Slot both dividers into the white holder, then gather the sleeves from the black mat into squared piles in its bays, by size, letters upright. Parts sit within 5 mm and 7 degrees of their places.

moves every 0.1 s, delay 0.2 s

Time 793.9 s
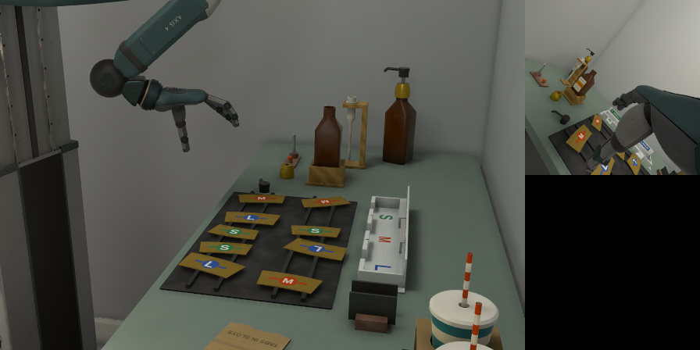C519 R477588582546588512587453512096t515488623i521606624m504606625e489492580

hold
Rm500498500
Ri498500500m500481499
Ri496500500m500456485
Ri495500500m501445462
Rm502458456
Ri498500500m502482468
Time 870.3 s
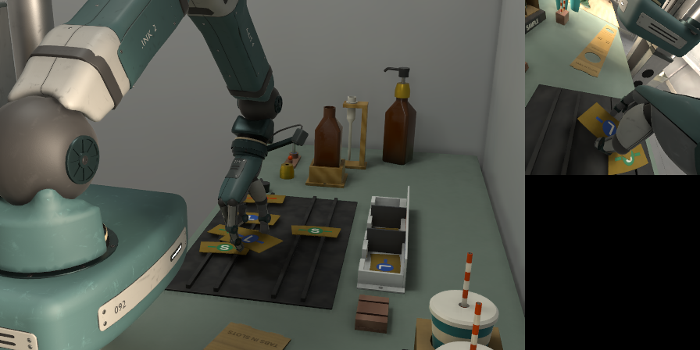C519 R507612508530595496426521436032t515514624i515578626m506543569e481499471

R564488502508534485500
R563489500508533486500
R561493498508532487500
R556499498507529489500
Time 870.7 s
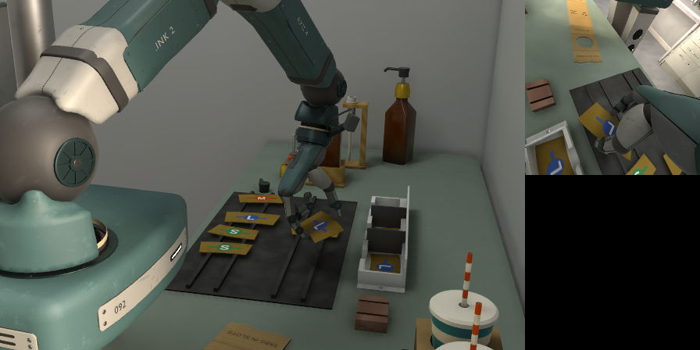C519 R537607507546588487412544483032t515514624i515578626m506543569e492500464

R541507499505521492500
R524514499504512495500
R510511500502505497500
hold
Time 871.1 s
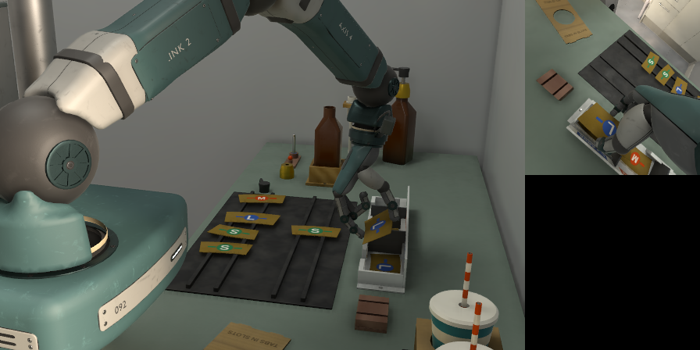C519 R556610506551583477418555516032t515514624i515578626m506543569e500505462

hold
hold
R499500500500500500500
R500501500
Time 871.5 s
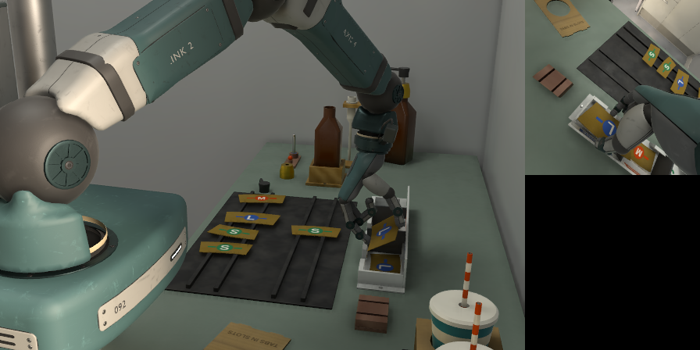C519 R556610506551583477418555516032t515514624i515578626m506543569e501506462

R499508500500498500500
R498516500500497500500
R498520500500498500500
R499521500500499500500
R499517499
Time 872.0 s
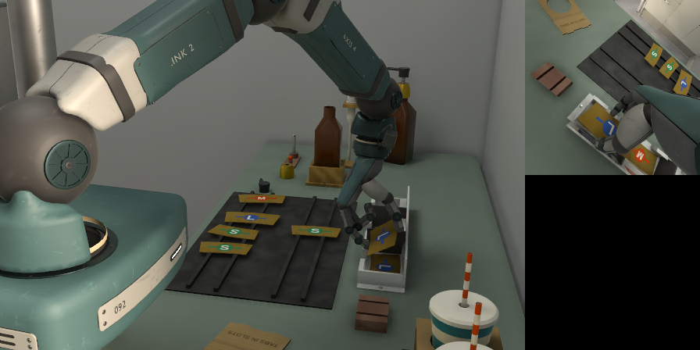C519 R556616506552583479418555514032t515514624i515578626m506543569e502509463

R499513499t500503500i500497500
R499507500t500501500i500499500
Rt500499500i500501500
Rt500497500i500503500
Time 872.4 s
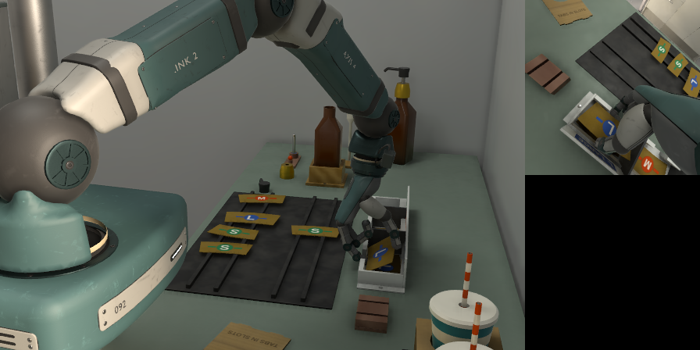C519 R555621506552583479418555514032t515514625i515578626m506543569e502512464

Rt500495500i500505500
Rt500495500i500507500m500500503
Rt500497500i500508500m500500504
Rt500499500m500500504
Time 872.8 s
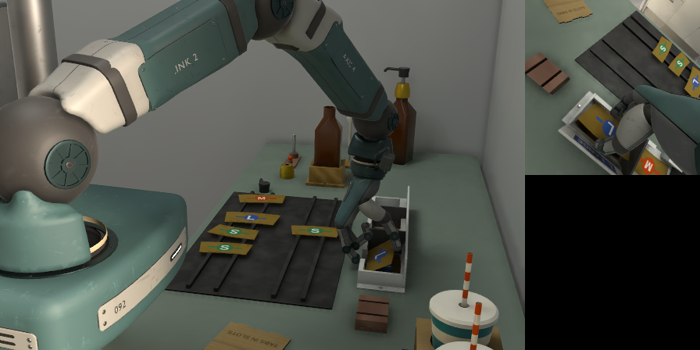C519 R555621506552583479418555514038t515509625i515580626m506543569e502512464

Ri500508499m500500503
hold
R499500500i500508499
R498500500
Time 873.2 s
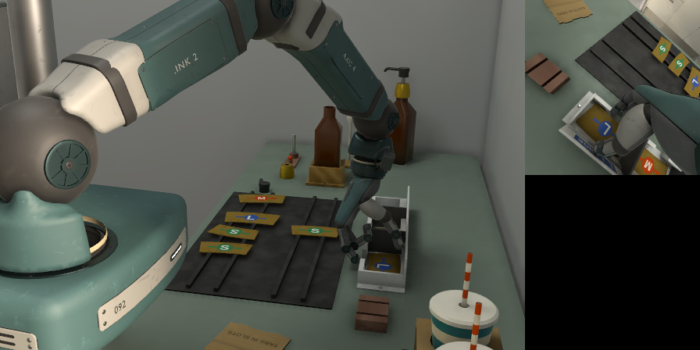C519 R555621506552583479418555514040t515508625i515583625m506543574e502512464

R498500500i500506500
R498500500
Ri500500501
Ri500496501
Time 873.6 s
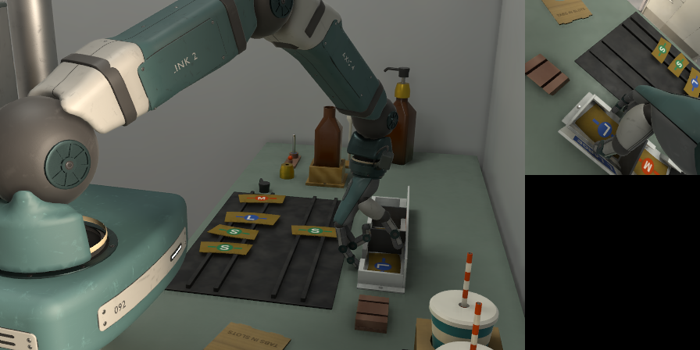C519 R555621506552583479418555514043t515508625i515590625m506543574e502512464

Ri500495500
hold
hold
R498497500500499500500
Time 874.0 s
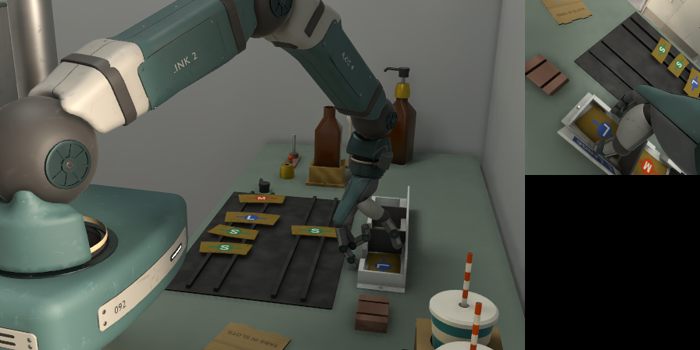C519 R554621506552583479418555514041t515508625i515585625m506543574e502511464

R496492501
R496483501500499500500
R497474501500501499500t500503500i500496500
R492468503502509496500
R483469508505519493500t500503500
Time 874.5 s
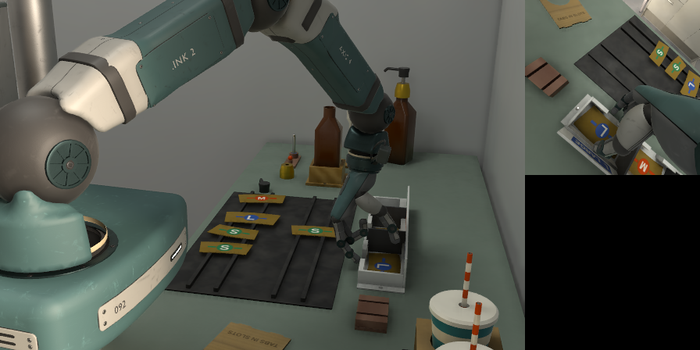C519 R553616507552583479418555513041t515508625i515584625m506543574e500506463

R471482515509531490500t501500500
R462498521514540490500t501503500i500496500m500500498
R455507525517543492500t500501500i500498500m500501500
R450510528520543496500t500503500i500496500m500500498
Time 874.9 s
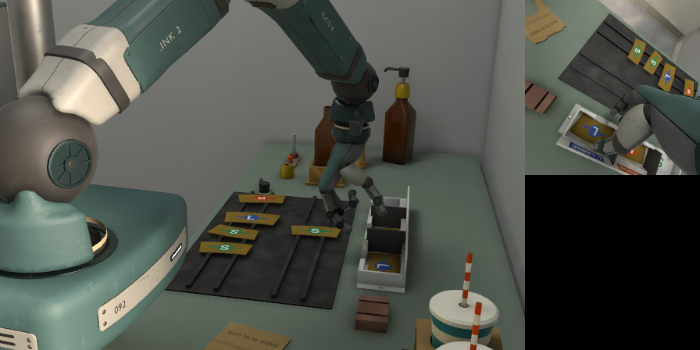C519 R544606511552580469435560545036t515511625i515581625m506543574e491495461

R447510530522541499500t500501500i500502500m500500501
R446510531524538503500
R446509531524535506500
R445510531524531509500
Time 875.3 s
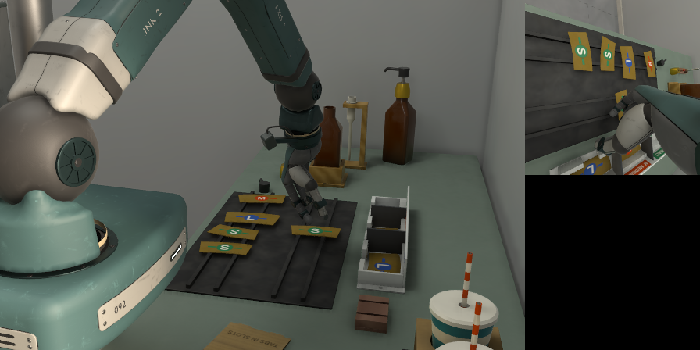C519 R523610523535588467481541589033t515513625i515579625m506543573e480489462

R448511528522526511500
R453512524519522512500
R464513518515515510500
R475514512510510507500
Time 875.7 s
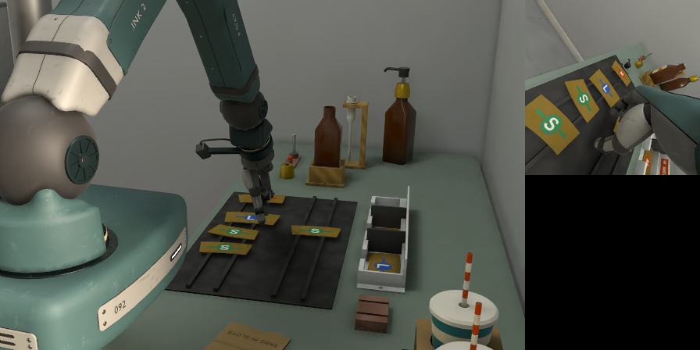C519 R500615536511599488519510598034t515513625i515580625m506543574e472489466

R486509506505505504500
hold
R498500500
hold
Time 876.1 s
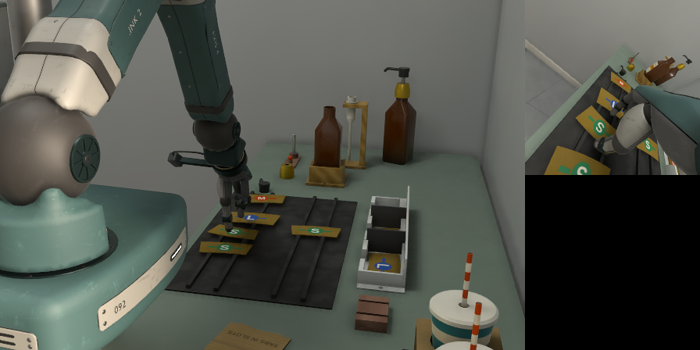C519 R491619541501600499531500595034t515513625i515580625m506543574e470491469

R500501500
R501506500
R501510499
R501511500
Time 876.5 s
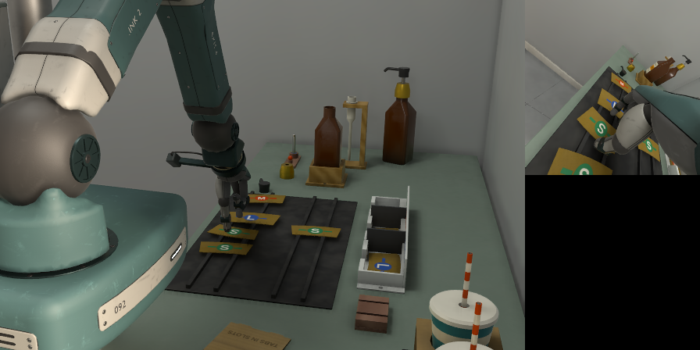C519 R491620541501600499531500595034t515513625i515580625m506543574e470492470

R500510500
R500508499
R500505500
R500503500
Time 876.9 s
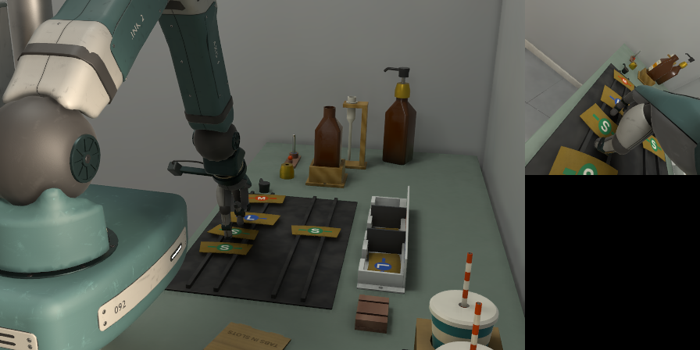C519 R491624540501600499531500595034t515513625i515580625m506543574e471495472

hold
hold
hold
Rt500505500i500495500
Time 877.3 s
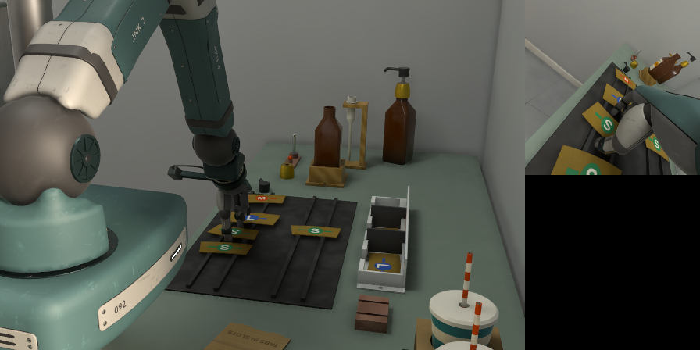C519 R491625541501600499531500595034t515513625i515580625m506543574e471496472

hold
Rt500505500i500495500
Rt500504500i500496500
Rt500504500i500496500
Rt500501500i500499500
Rt500503499i500497499m500500498
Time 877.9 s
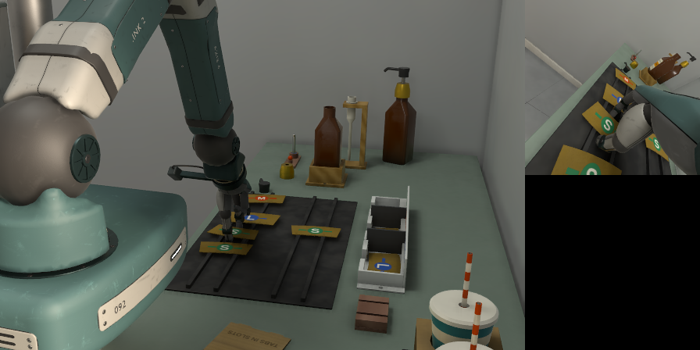C519 R491625541501600499531500595026t515518625i515575625m506543574e471495472

Rm500500497
Rt500505499i500496499m500500497
Rm500500497
Ri501496500
Rm500500498
Rt500504500
R500495499
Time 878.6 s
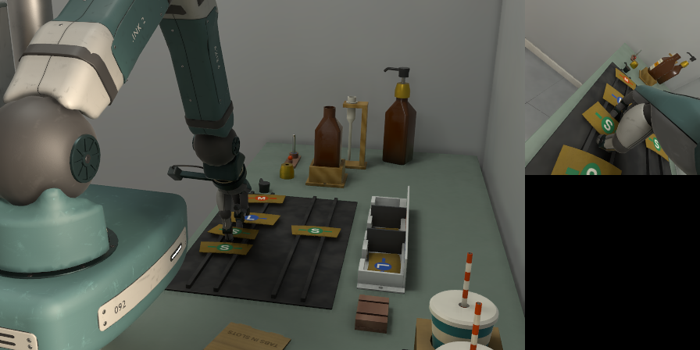C519 R491625541501600499531500595025t515519624i515574625m506544569e471495472

R500486499
R503478492497496497500
R509474480491489493500
R514476467486482490500
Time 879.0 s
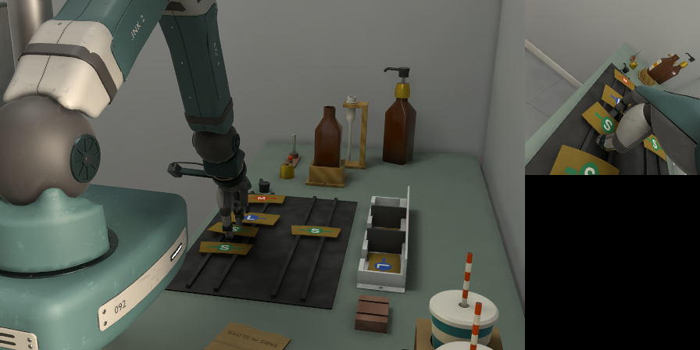C519 R492620539503600498529501596025t515519625i516574625m507544569e470491469

R519481455482476488500
R521485448479471488500
R522487445478468489500
R522489443477466492500
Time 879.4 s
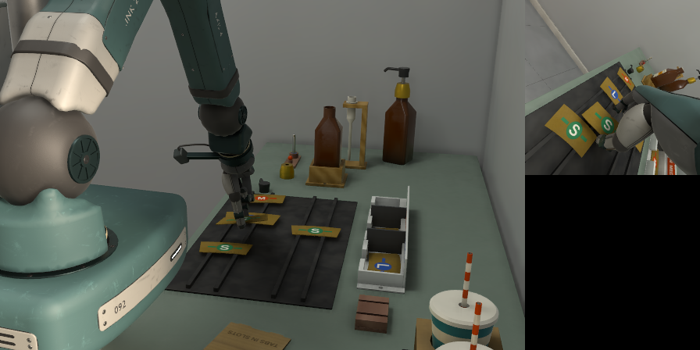C519 R499612521524595478498523597025t515519625i516574625m507544568e471482459

R521489441477464495500
R520489441478462498500
R519488440479460501500
R516488442481460505500
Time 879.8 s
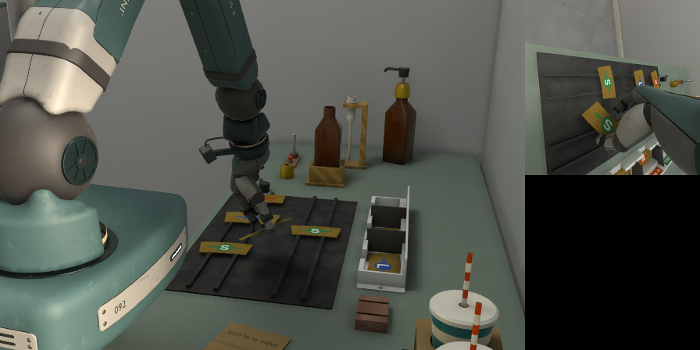C519 R508607499545584469460550577025t515519625i516574625m507544568e473476449

R512489447484462508500
R507493457488468509500
R504497468491476508500
R501500481495485506500
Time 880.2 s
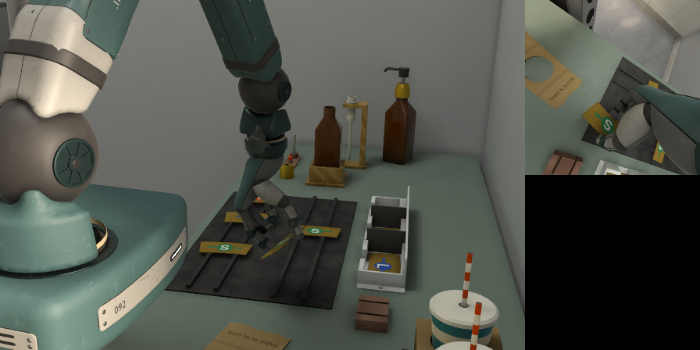C519 R514602474556580479423559523025t515519625i516574625m507544568e475472441

hold
R499500499499499501500
hold
hold
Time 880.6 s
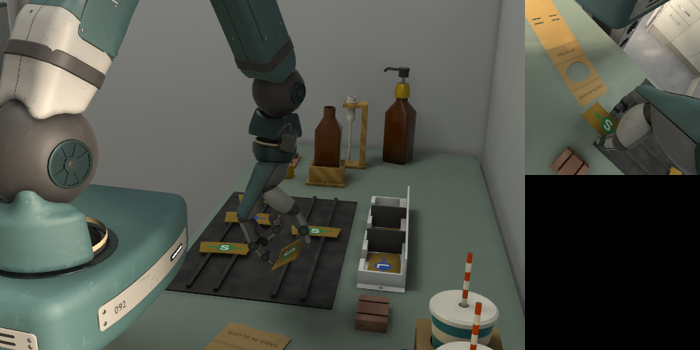C519 R514602469554582483418556510025t515519625i516574625m507544568e476472439

B499500498
B497500491
B495500482
B492500472
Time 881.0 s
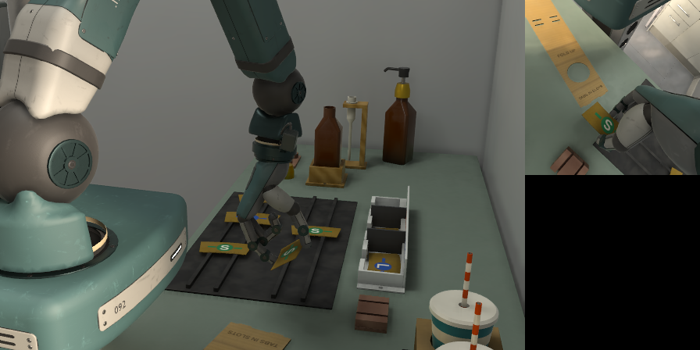C519 R514602469554583483418556510025t515519625i516574625m507544568e476472439

B489500462
B486501453
R500500499 B484501446
B482501440
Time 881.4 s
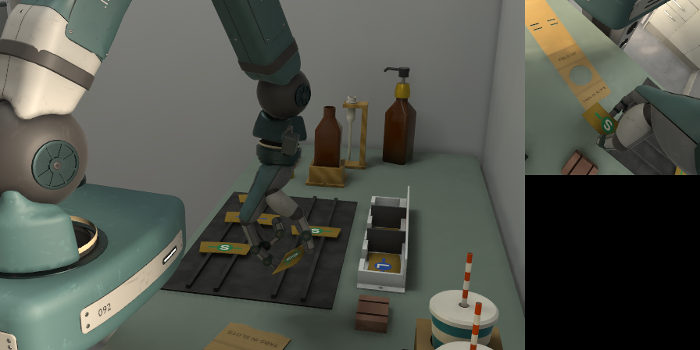C519 R516602463552583478419556518025t515519625i516574625m507544568e475472436

Rt501504500i499496500 B480501434
R500500500 B478501428
B477502424
B476502421
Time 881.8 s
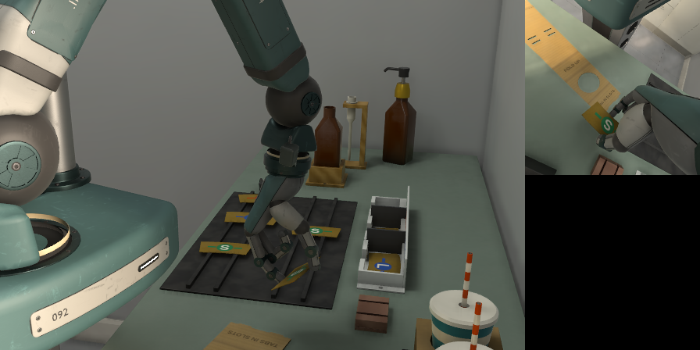C519 R516602449547583468424556533025t516519625i515574625m507544568e471472431

B476502420
B475502419
B475502420
B476502421
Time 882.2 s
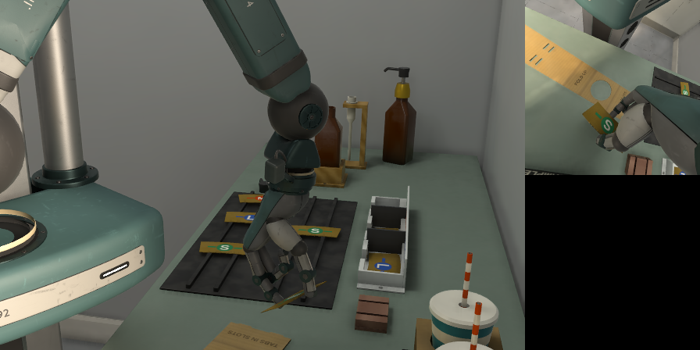C519 R513602431536583457435556552025t516519625i514574626m507544568e465472426

B477502424
B478502428
B480502433
B482501440
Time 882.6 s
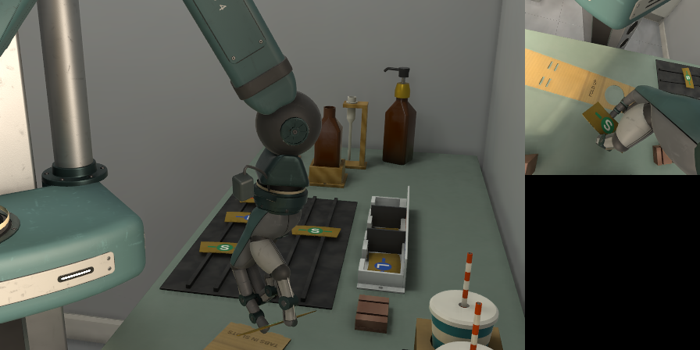C519 R507602418527583450447556564025t516519625i514574626m507544568e458472422

B484501447
B486501453
Rt499504499i501496499 B488501460
B491501470
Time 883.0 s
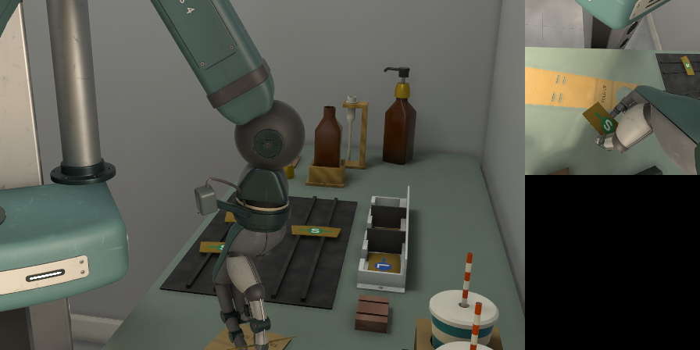C519 R499602407517583446461556573025t516519625i514574626m507544568e453472421

R500500501 B494501480
B497501489
B496501496
B490501499
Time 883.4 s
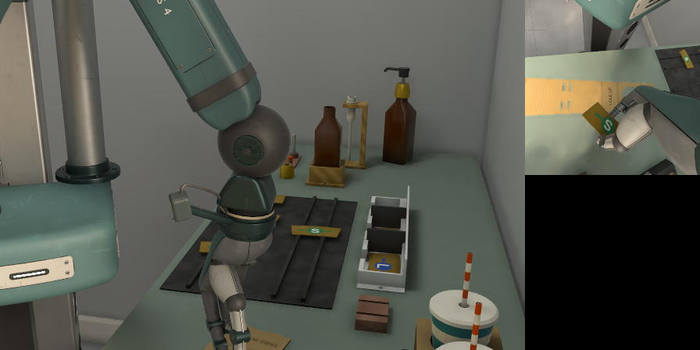C519 R496602404513583445466556576025t515519624i515574625m507544568e450472421

R500500501 B480501501
B468500503
B458500505
B450500504
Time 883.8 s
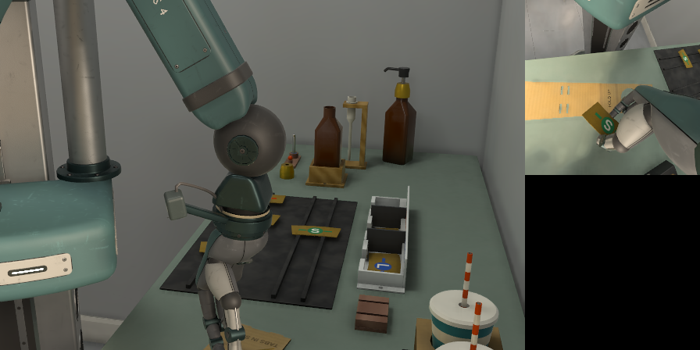C519 R494602411513583445466555576025t515519624i515574625m507544568e449472428

B443500503
B438500504
B435500503
B433500503
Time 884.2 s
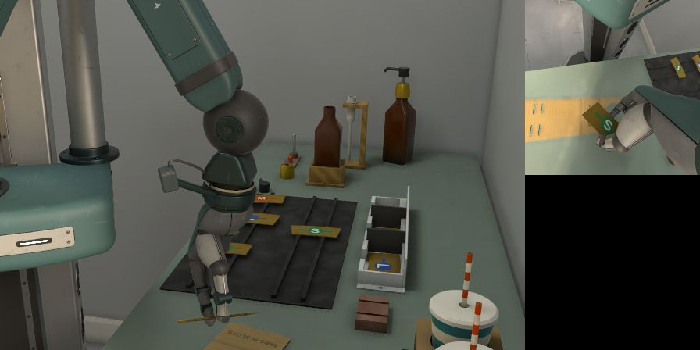C519 R488602435513583445466556576025t515519624i515574625m507544568e443472452

B433499503
B436499504
B441499502
B447499500
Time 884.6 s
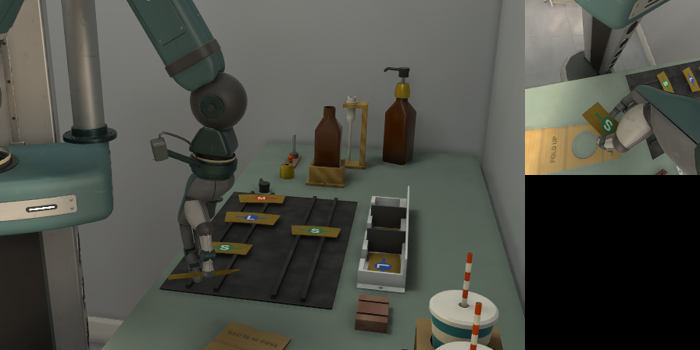C519 R481602463513583445465556575025t515519624i515574625m507544568e436472480

B455500500
B464500499
B474500500
B485500501
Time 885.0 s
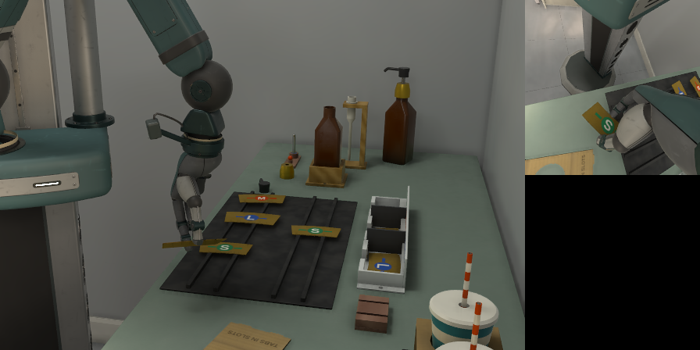C519 R476602483513582445465556575025t515519624i515574625m507544568e431472499

B496500501
B505500506
B511500514
B516500524
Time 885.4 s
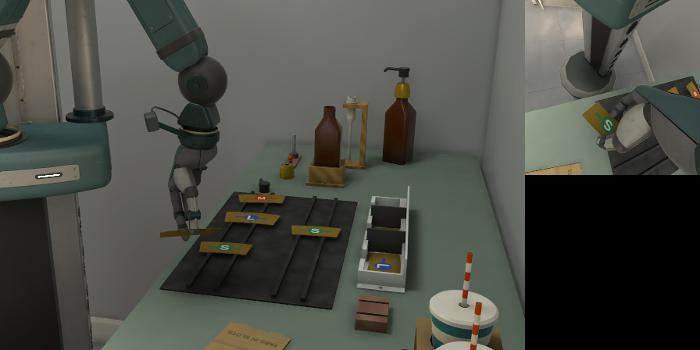C519 R476602487514583445465556575025t515519624i515574625m507544568e431472503

B521500533
R500500500 B526500542
B531501551
R500500500500499500500 B535501559
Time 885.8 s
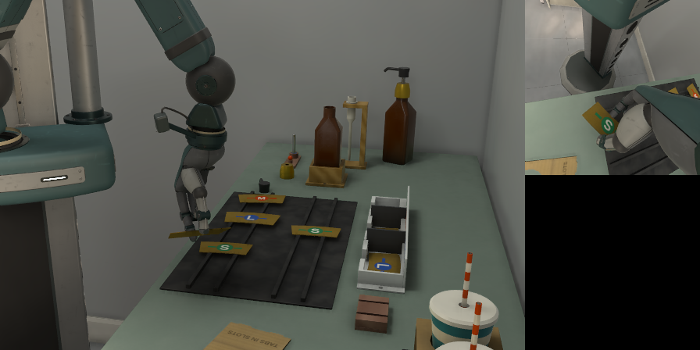C519 R482602487519583447457556571025t515519624i515574625m507544568e435472499

B539502565
R500500500 B543502571
B545503575
R501500500 B547503578
